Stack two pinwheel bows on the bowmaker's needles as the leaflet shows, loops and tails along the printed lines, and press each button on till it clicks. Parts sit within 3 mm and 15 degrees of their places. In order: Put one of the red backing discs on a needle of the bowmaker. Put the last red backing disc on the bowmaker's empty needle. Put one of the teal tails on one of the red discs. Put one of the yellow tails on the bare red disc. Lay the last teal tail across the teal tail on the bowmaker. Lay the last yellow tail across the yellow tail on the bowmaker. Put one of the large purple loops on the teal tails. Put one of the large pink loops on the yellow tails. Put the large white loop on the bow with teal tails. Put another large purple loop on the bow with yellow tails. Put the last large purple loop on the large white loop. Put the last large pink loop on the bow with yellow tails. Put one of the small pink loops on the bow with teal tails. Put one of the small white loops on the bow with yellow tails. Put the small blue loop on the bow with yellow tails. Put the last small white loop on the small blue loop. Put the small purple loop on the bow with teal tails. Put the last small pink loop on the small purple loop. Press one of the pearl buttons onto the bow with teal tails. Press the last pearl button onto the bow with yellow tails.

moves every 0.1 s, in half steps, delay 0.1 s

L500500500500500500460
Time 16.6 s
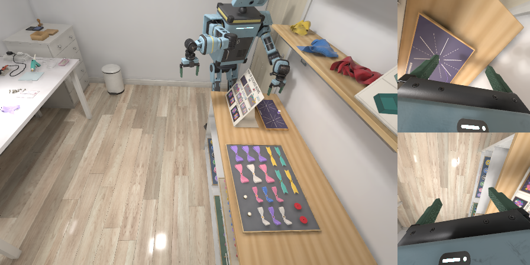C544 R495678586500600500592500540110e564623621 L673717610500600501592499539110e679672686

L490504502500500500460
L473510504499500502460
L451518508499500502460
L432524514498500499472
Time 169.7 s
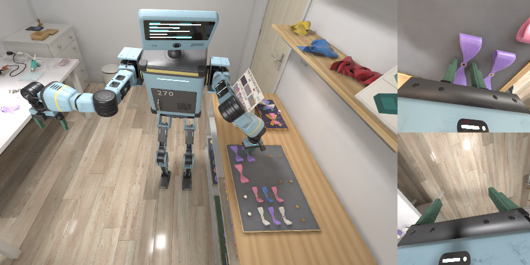C544 R329687438500600500600500497110e405638435 L598738459500600500403500476030e547631431

hold
hold
hold
hold
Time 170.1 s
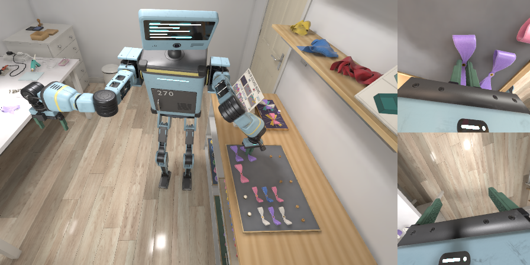C544 R329687438500600500600500497110e405638435 L598738459500600500403500476012e547631431

hold
L500482500
L500460500
L506436499500498500500
L516422504500496500500
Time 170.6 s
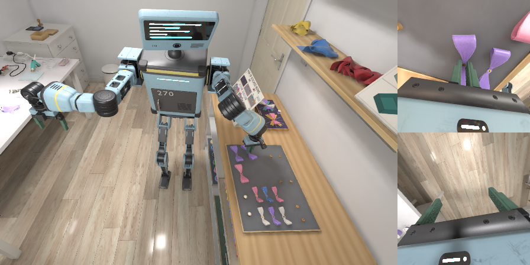C544 R329687438500600500600500497110e405638435 L598732459500600500403500476012e546628431

L540428511500492500500
L565446519500488500500
L586470528502486500500e576488516
L596486537500484500500e590504519
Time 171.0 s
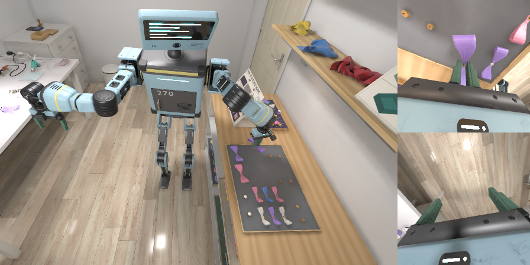C544 R329687438500600500600500497110e405638435 L611718463500600500405500468012e555618434

L600496546500482500500e594518522
L597500551500480500500e589524525
L591500558500480498500e587524533
L588500564500480498500e584520538
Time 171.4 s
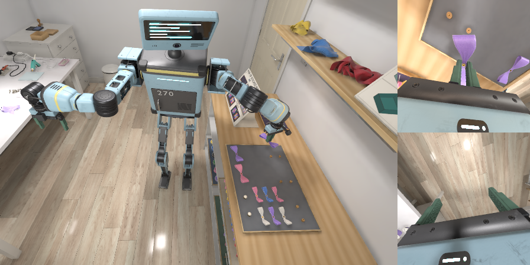C544 R329687438500600500600500497110e405638435 L632717474499600500411500455012e575622440

L582500570500480500500
L575500577498480500500
L569498584499478498500
L561500590500478498500
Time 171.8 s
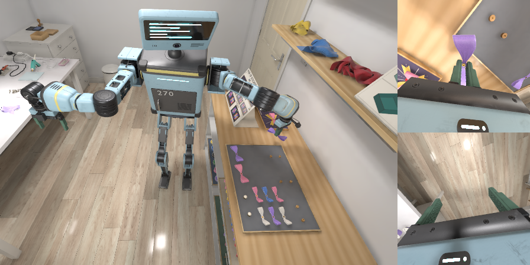C544 R329687438500600500600500497110e405638435 L649717491500600500419500441012e593627451

L552500594500480500500e566514562
L545500599500480500500e561512565
L536500603500480498500e558514569
L527500605500480498500e550514567
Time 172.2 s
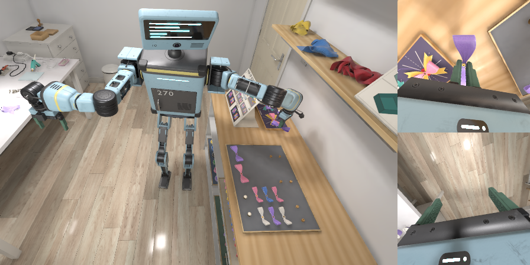C544 R329687438500600500600500497110e405638435 L658717510499600500428499431012e603630462

L521500605500482498500e544514568
L514502606500482500500e539512571
L507502602500484500500
L501506593500486500500
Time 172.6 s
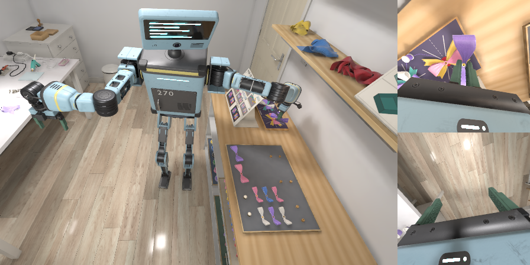C544 R329687438500600500600500497110e405638435 L662717536500600500440500420012e615633481

L501512568500490498500
L500518545500494498500
L499522520500496500500
L499524506
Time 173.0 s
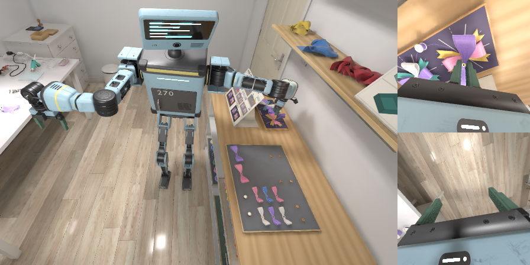C544 R329687438500600500600500497110e405638435 L661721547500600500444500417012e619635490

L500514500
L500504498
hold
hold
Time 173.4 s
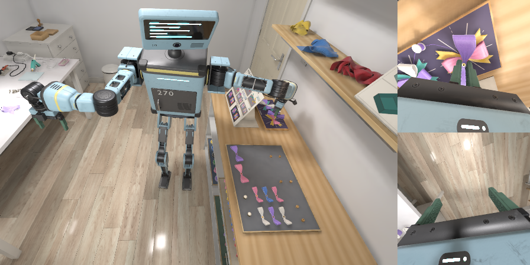C544 R329687438500600500600500497110e405638435 L661723547500600500444500417012e619636491

hold
L500502500
L500508500
L499512498
L499512498
L500510500
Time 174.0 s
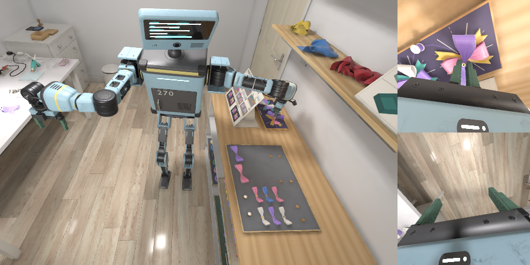C544 R329687438500600500600500497110e405638435 L661724547500600500444500417012e619636491

L500510502
L500512500
L500512498
L500510500
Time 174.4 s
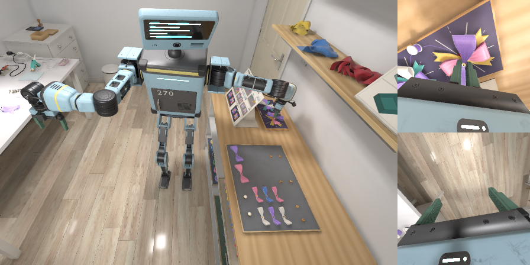C544 R329687438500600500600500497110e405638435 L661727546500600500444500417012e619636492

L500510500
L500512500
L500512500
L500510500
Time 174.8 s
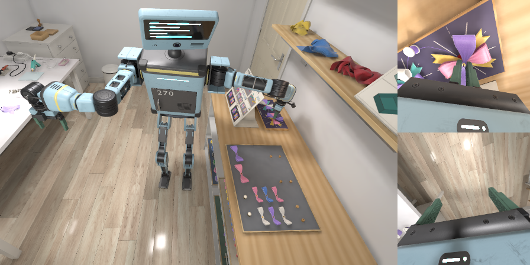C544 R329687438500600500600500497110e405638435 L661729546500600500444500417012e620637494

L500506500
hold
hold
L500500500500500500510
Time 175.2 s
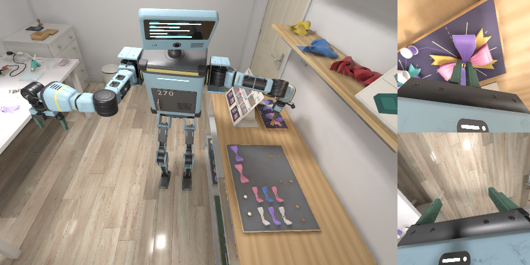C544 R329687438500600500600500497110e405638435 L661731547500600500444500417012e620637494

L500500500500500500507
hold
hold
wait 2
L500482500
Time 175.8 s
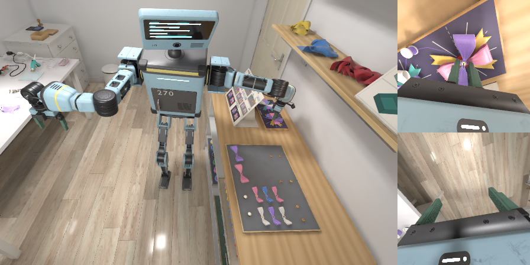C544 R329687438500600500600500497110e405638435 L661731547500600500444500417019e620637494

L500462498
L500450492
L500450482500502500512
L499458452500506500500
